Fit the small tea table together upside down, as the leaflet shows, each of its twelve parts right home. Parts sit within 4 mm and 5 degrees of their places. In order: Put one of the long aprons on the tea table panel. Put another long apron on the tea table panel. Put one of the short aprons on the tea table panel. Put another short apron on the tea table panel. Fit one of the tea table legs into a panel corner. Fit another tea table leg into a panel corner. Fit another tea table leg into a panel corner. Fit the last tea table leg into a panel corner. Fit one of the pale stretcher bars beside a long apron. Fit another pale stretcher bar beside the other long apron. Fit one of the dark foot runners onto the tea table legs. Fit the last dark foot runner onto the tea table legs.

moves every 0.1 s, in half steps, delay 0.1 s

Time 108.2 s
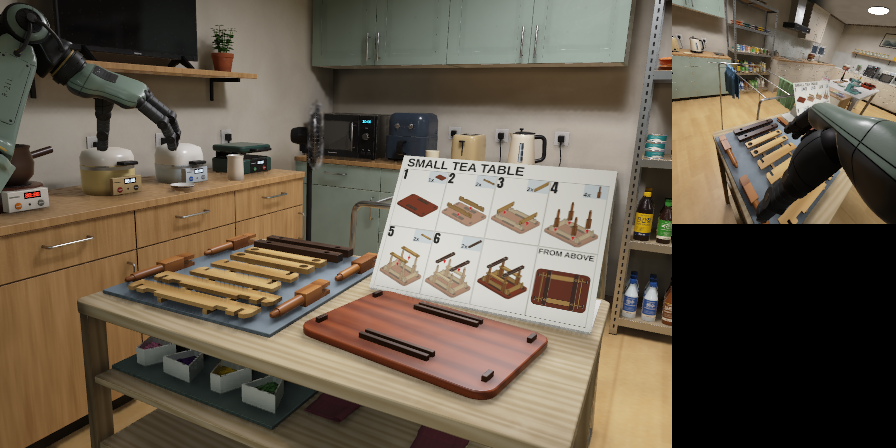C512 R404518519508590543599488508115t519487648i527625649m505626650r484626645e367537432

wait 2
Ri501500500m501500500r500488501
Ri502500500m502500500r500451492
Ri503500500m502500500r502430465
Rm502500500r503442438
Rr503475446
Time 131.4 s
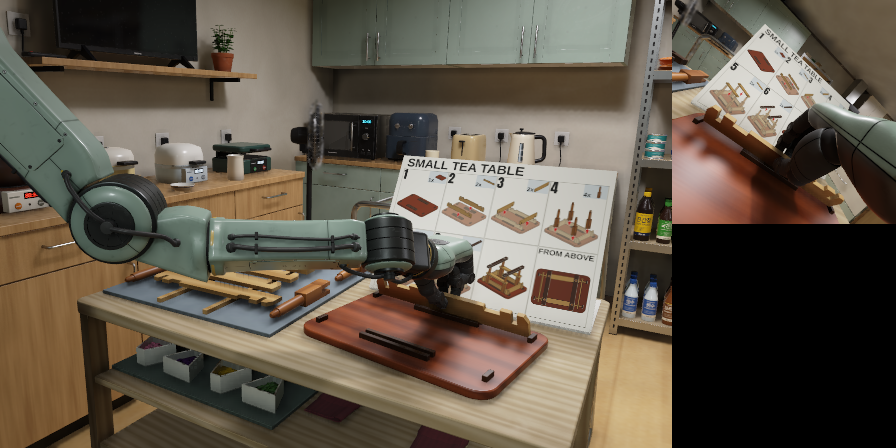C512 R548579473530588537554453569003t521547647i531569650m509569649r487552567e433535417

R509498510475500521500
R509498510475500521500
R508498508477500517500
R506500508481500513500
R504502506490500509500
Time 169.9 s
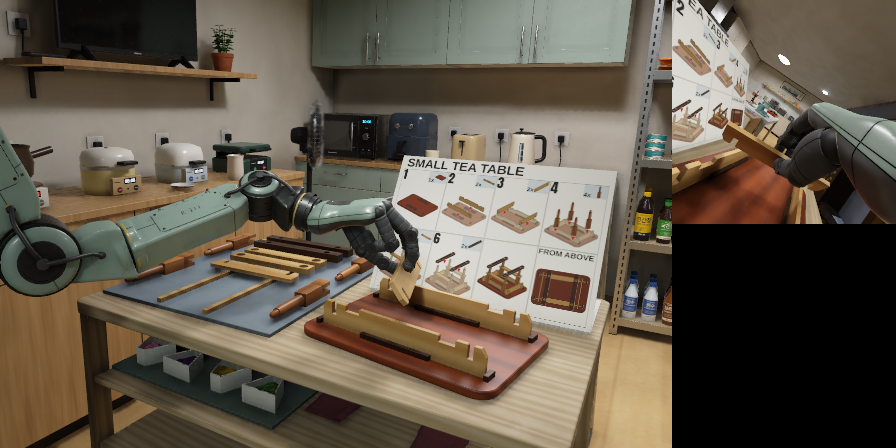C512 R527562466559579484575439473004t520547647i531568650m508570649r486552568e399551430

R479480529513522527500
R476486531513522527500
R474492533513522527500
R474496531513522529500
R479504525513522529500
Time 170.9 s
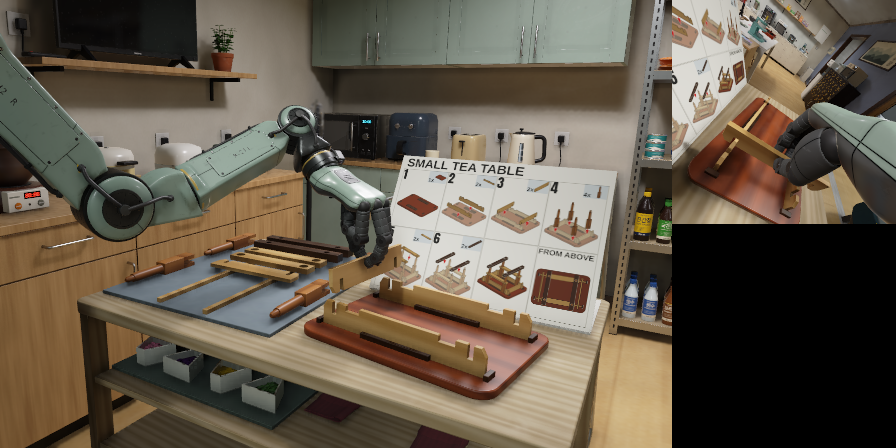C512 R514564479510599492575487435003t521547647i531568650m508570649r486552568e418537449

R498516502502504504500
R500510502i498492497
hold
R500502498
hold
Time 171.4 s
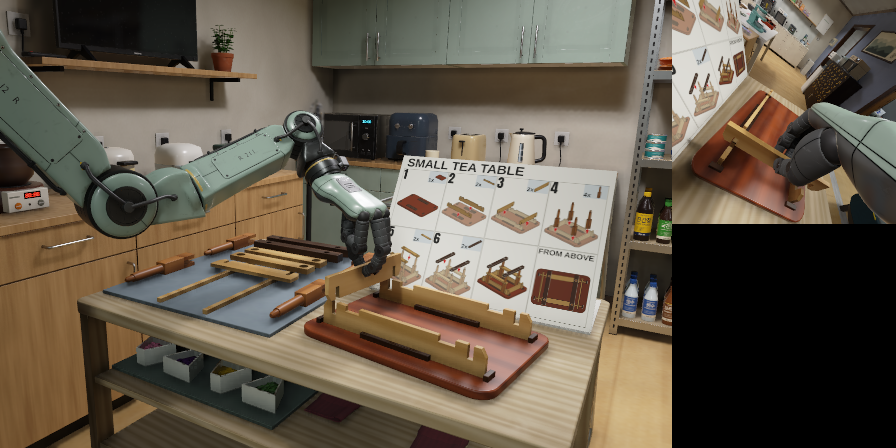C512 R514567479507599493573490433003t521547647i530568650m508570649r486552568e419536449

hold
R500502500502498502500
R500508502504498502500
R502518500504498502500
R502526500
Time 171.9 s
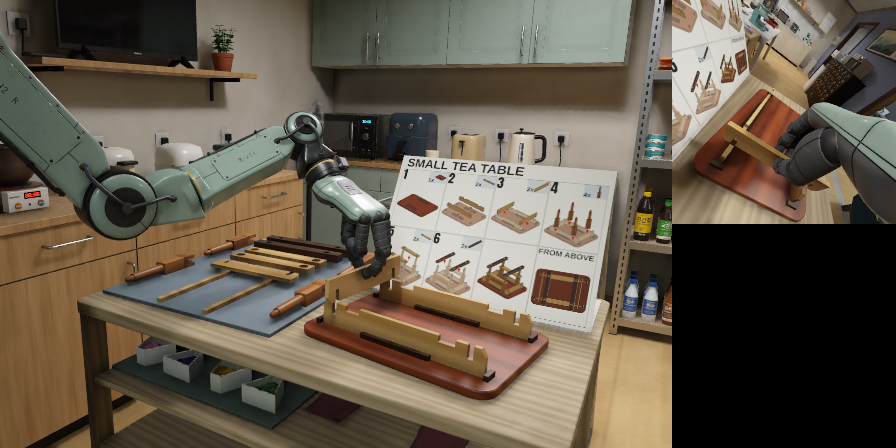C512 R514569480506600495574492434003t521547647i530568650m508570649r486552568e419536449

R500524500
R498520500
R500518500
R500520500
R500520498
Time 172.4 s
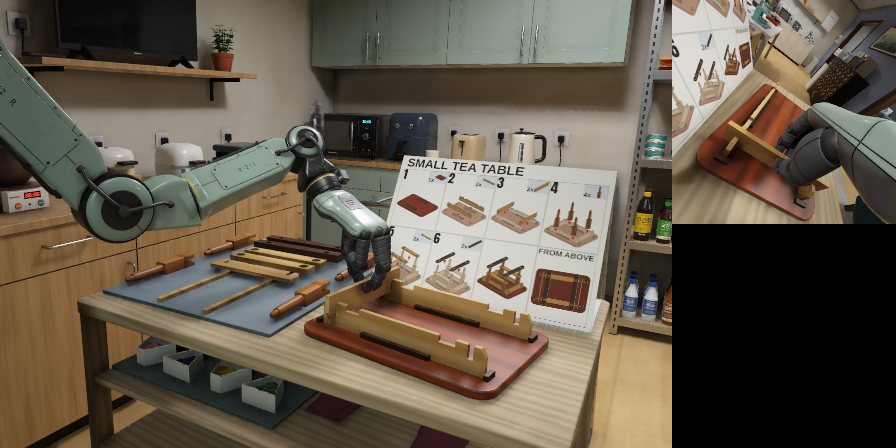C512 R514576480505600495575493434003t521547647i530568650m508570649r486552568e418537448

R500518500
R500514500
R498508500
hold
Rt502511496m500496499
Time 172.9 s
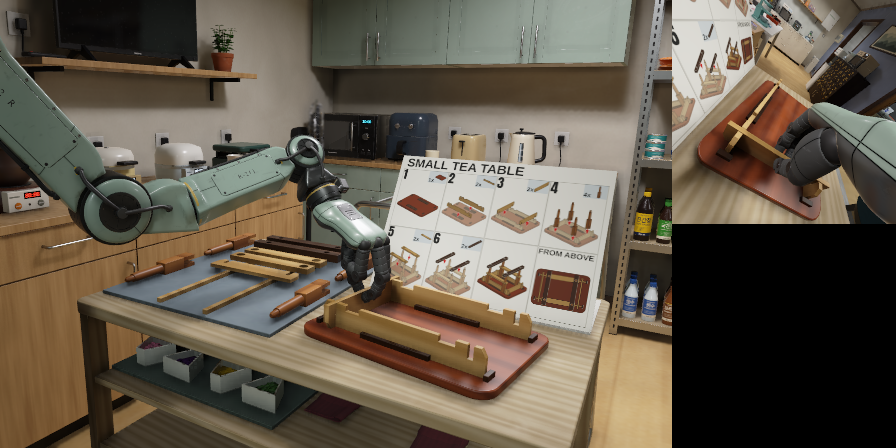C512 R514579480506600495575493434003t521547647i530568650m508570649r486552568e418537447

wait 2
Rt501506498i499496499m500498499
Rt500499500i500499500m500500499
Ri500501500m500501500
Rt500499500
Ri500501500m500501500
Rt500499500i500501500m500502500
Rt500497500i500504500m500503500
Ri500503500
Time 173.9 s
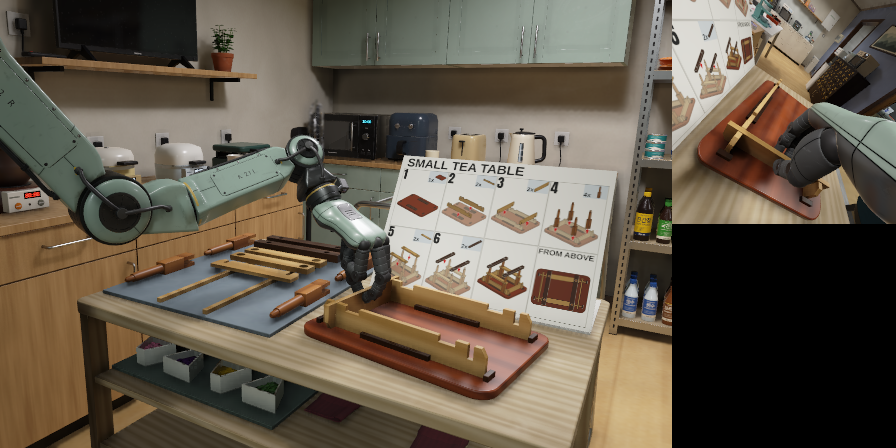C512 R514579480506600495575493434008t520545647i530571650m508572649r486552568e417538447

Rt500496500i500503500r500498504
Rt500496501r500499506
Rt499496501i500501500r500499506
Rm500501501r500499506
Rr500498505
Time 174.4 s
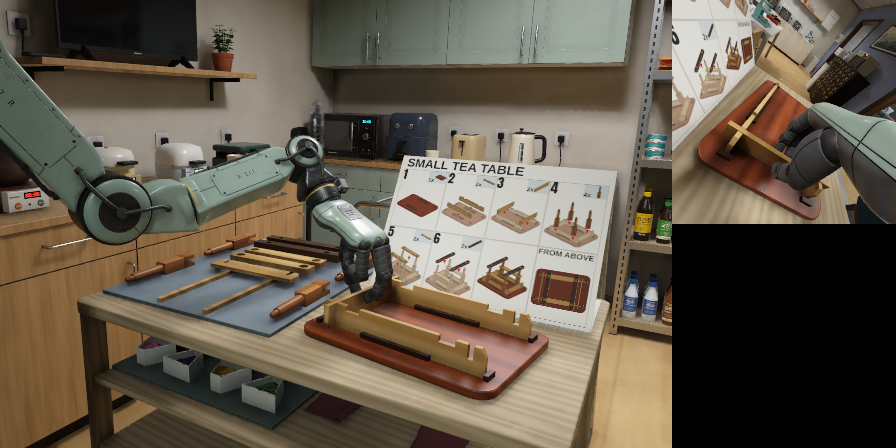C512 R514579479506600495575493434016t520539648i530574650m508574649r486551573e417538447

Rr500498504
Rt500499500r500499503
hold
hold
R500496500
R500490500
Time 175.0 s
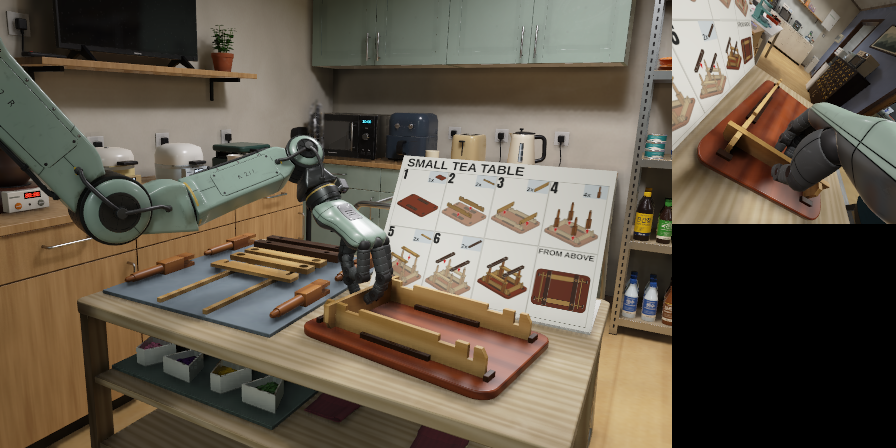C512 R514579480506600495575493434019t519537648i530575650m508575650r486548580e417538447

R500480500500498498500
R496468502500496498500
R490464508502488496500t500496500i500504500m500504500
R485468513502478492500t500493500i500508500m500507500
R479476515503472488500t500490500i500510500m500510500
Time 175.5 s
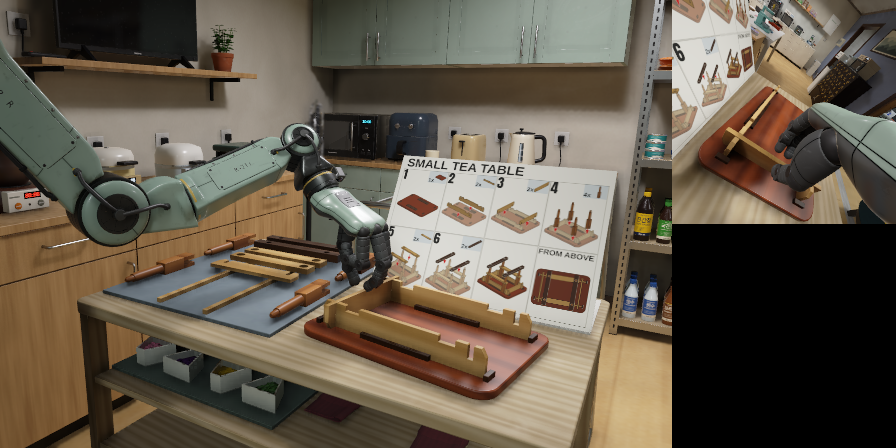C512 R513572481509600497579491439023t519535648i530577650m508578650r486548580e414540446

R475482519503468486500t500489500i500511500m500510500
R471486523503466484500t500491500i500509500m500508500
R467490526505466484500m500505500
R462492530505464486500
R458494534505464486500
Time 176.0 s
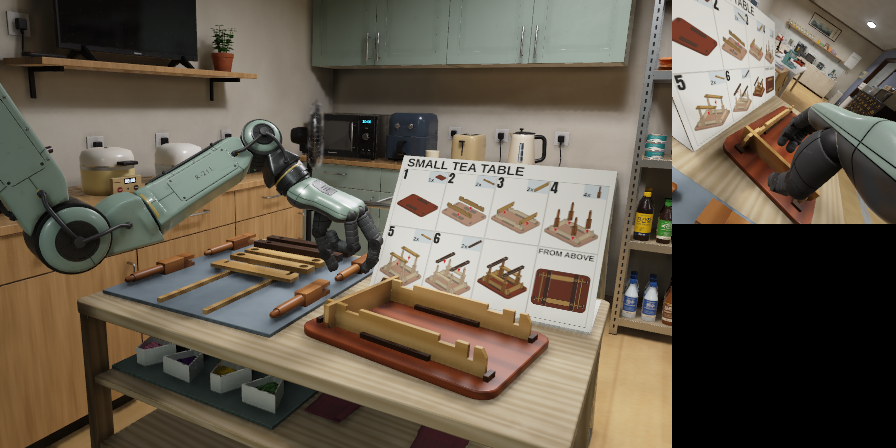C512 R506568486521598504591482463049t519522648i530590650m508590650r486548580e403547439

R456496536505466484500
R454496538505466484500
R450498542503464486500
R446500545503464486500
R446500547503464488500
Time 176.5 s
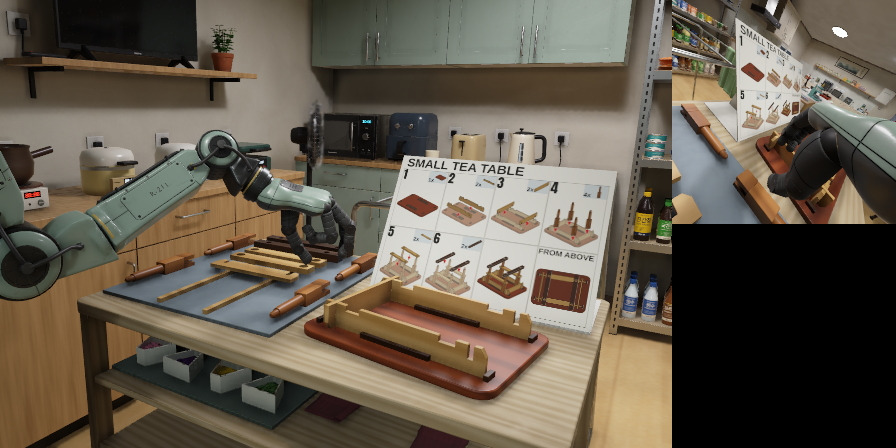C512 R494566497531594515595469494050t519522648i530591650m508591650r486548580e389553430

R448500547500466494500
R450502548496466500500
R452502548490464506500
R452502548488464509500
R454502548486466509500
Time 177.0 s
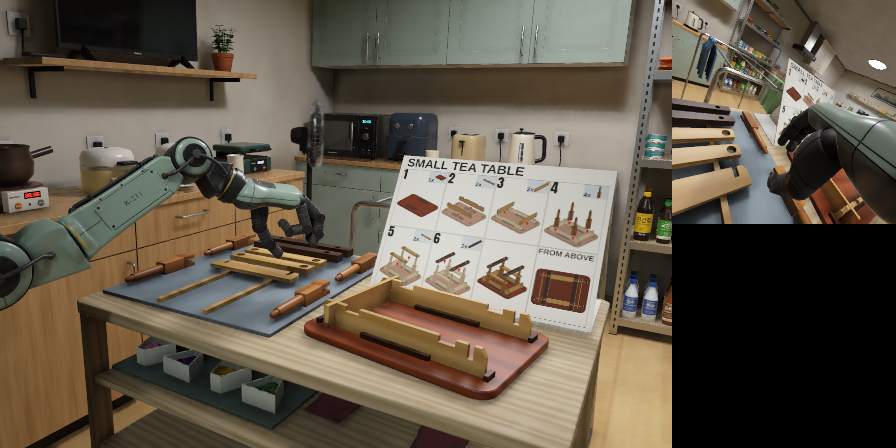C512 R479566510529593523590466527050t519522648i530591650m508591650r486548580e383555425

R458504544485466511500
R462506540485466511500
R466508536485466511500
R470508535486466509500
R472508531486464509500
